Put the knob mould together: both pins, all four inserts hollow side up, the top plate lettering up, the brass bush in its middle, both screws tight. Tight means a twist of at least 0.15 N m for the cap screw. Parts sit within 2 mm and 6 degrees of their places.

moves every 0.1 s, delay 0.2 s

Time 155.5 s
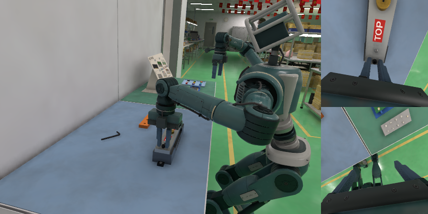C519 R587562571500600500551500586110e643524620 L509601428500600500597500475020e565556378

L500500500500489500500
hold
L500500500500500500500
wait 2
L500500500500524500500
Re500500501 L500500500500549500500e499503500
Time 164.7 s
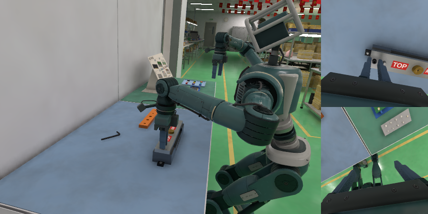C519 R587562571500600500551500586110e643524620 L509601428500600500525500597019e565556378

L499499500500445500500
L500500500500443500500
L500500500500443500500
L500500500500443500500e500501499
L500500500500443500500
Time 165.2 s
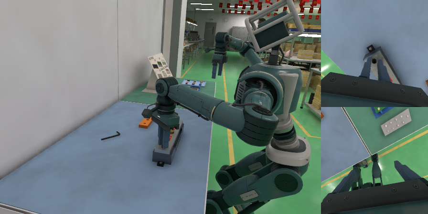C519 R587562571500600500551500586110e643524620 L509600428500600500440500580019e565556378

L500500500500443500500
L500500500500443501500
Re500500501 L500500500500443501500e500502500
L500500500500443500500
L500500500500443500500
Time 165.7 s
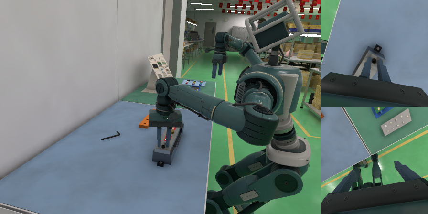C519 R587562571500600500551500586110e643525620 L509600428500600500401500483019e565556378

L500500500500443500500
L500500500500444500500
L500500500500444500500e499501499
Re502497499 L500500500499443500500
L500500500499443500500
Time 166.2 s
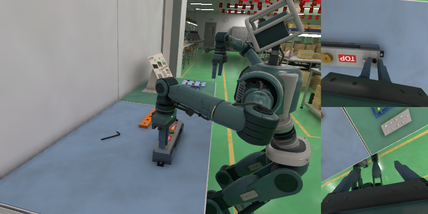C519 R587562571500600500551500586110e643525620 L509600428500600501469501405019e565556378

L500500500500443500500e500501499
L500500500500443501500
L500500500500443500500
L500500500500443500500
Re500500501 L500500500500443500500e500502500
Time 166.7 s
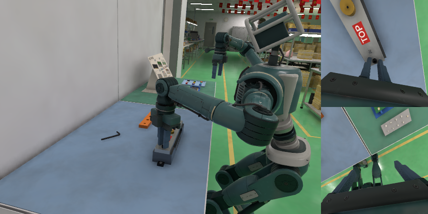C519 R587562571500600500551500586110e643524620 L509600428500600500570500428019e565556378

L500500500500443500500
L500500500500447500481
L500500500500467500500
hold
hold
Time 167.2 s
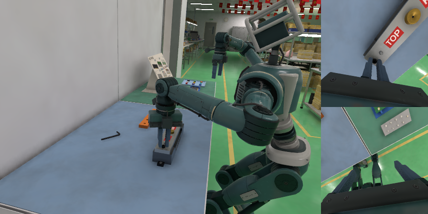C519 R587562571500600500551500586110e643524620 L509600428500600500598500522013e565556378

hold
hold
L499500500500525500500
L499500500500549500500
L499500500500557500500e499501499
L499500500500558500500
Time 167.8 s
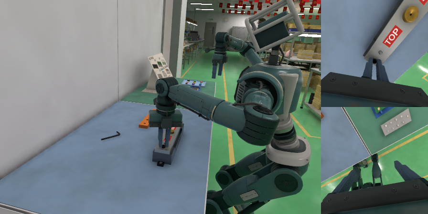C519 R587562571500600500551500586110e643524620 L509600428500600500600500490012e565556378

L500500501500558500500
L500500501500558500500
L500500500500557500500e498502500
L500500500500557499500
L500500500500557499500
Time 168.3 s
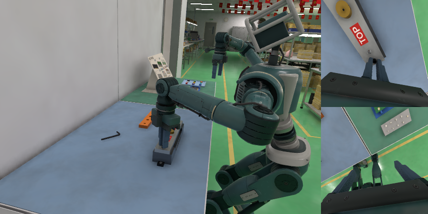C519 R587562571500600500551500586110e643524620 L509600428500600500547500412012e565556378

L500500500500557500500
Re500500501 L500500500500557500500e500502500
L500500500500557500500
L500500500500557500500
L500500500500557500500
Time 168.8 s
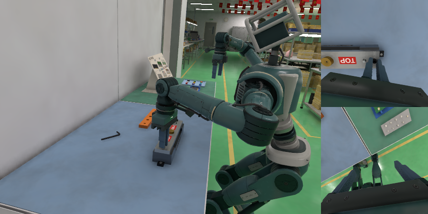C519 R587562571500600500551500586110e643524620 L509601428500600500443500418012e565556378

L500500500500557499500
L500500500500557499500e498502500
L500500500500556500500
L499500500501556500500
L499500500500557499500
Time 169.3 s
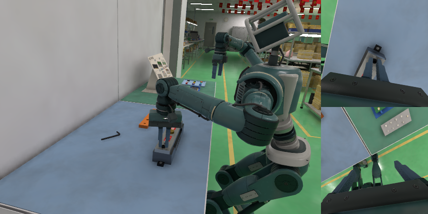C519 R587562571500600500551500586110e643525620 L509601428500600500401500513012e565556378

Re500500501 L499500500500557500500e499502500
L499500500500557500500
L499500500500557500500
L499500500500557500500
L499500500500553500510
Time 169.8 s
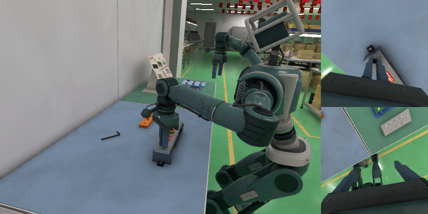C519 R587562571500600500551500586110e643525620 L509601428500600500465500594012e565557378

L499500500500533500507
hold
hold
hold
hold
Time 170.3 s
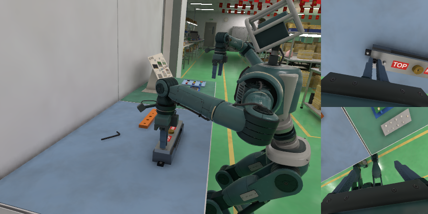C519 R587562571500600500551500586110e643525620 L509601428500600500526500596012e565556378

L500500500500496500500
Re500499500 L501500500500476500500e499504500
L501500500500454500500
L500500500500445500500
L500500500500443500500
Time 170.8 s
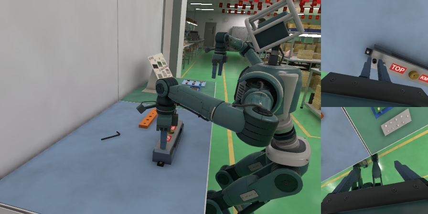C519 R587562571500600500551500586110e643524620 L509601428500600500501500600019e565557378

L499500500500443500500
L500500500500443500500
L500500500500443500500e500501499
L500500500499443500500
L500500500499443500500
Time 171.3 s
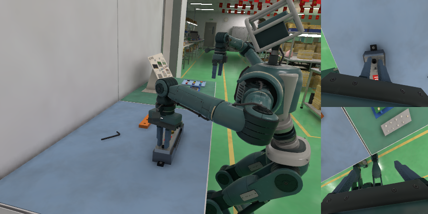C519 R587562571500600500551500586110e643524620 L509601428500600500412500547019e565556378

L500500501500443501500e500501499
Re501497499 L500500501500444501500
L500500500500444500500
L500500500500443500500e500501499
L500500500500443500500
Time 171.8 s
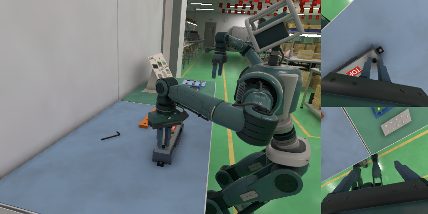C519 R587562571500600500551500586110e643524620 L509601428500600500417500444019e565556378

L500500500500443500500
L500500500500443500500
Re500500501 L500500500499443500500e500502500
L500500500499443500500
L500500500500443501500
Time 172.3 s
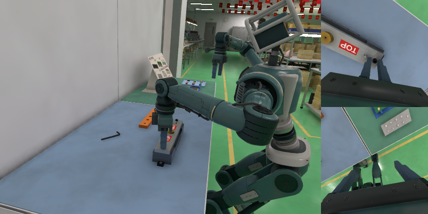C519 R587562571500600500551500586110e643524620 L509601428500600501512501401019e565556378

L501500500500443501500
L500500500500443500500
L500500500500443500500e498501500
L500500500500443500500
L500500500500448500481
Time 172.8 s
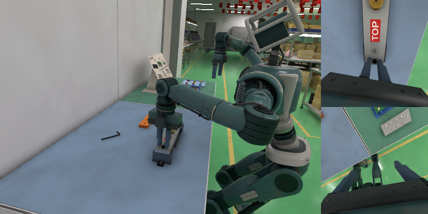C519 R587562571500600500551500586110e643524620 L509601428500600500594500465019e565556378

L500500500500468500500
L500500500500489500500
L500500500500498500500
hold
hold
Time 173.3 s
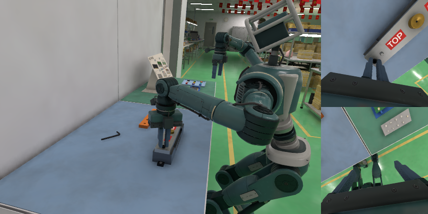C519 R587562571500600500551500586110e643524620 L509601428500600500597500526012e565556378

L500500500500523500500
Re500500501 L500500500500546500500e499503500
L500500500500553500500
L500500500500554500500
L499500500500554499500
L499500500500554499500
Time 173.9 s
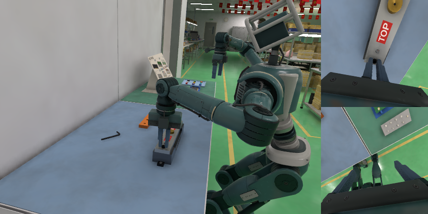C519 R587562571500600500551500586110e643524620 L509601428500600500596500472012e565556378

L499500500500554500500
L499500500500554500500e500502499
L499500500500554500500
L499500500500554500500
L499500500501554500500
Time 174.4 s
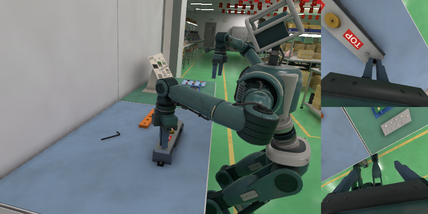C519 R587562571500600500551500586110e643524620 L509601428500600500524500403012e565556378

Re500500501 L499500500501554500500e500502500
L499500501500554500500
L499500501500554500500
L499500501501554500500
L499500501501554500500
